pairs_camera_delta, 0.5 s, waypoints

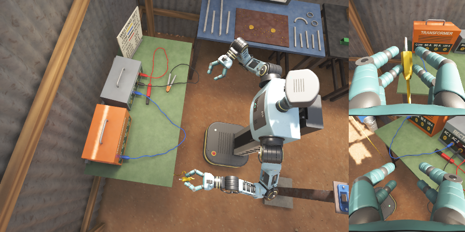R 236 -248 1194, -62 69 38, -67 -72 20, 40, tips 19 -28 131, 19 28 131, -19 28 131, -19 -28 131. L 69 330 1018, -98 -3 20, 9 -95 31, 27, tips 19 21 131, 19 -21 131, -19 -14 129, -19 17 131. Base. Camera 2204, 5 -31 -95

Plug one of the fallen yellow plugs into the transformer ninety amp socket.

R: position x=+0 y=+0 z=+0 grip=+1 thumb thumb_x=+0 thumb_y=+0 thumb_z=+0 index index_x=+0 index_y=+0 index_z=+0 middle middle_x=+0 middle_y=+0 middle_z=+0 ring ring_x=+0 ring_y=+0 ring_z=+0 | L: position x=-40 y=-70 z=-103 rotation rx=+1.3 ry=-10.8 rz=+4.6 index index_x=+0 index_y=+0 index_z=+0 middle middle_x=+0 middle_y=+22 middle_z=-11 ring ring_x=+0 ring_y=-23 ring_z=-11 | base forward=+0 left=+0 turn_left=+0.0
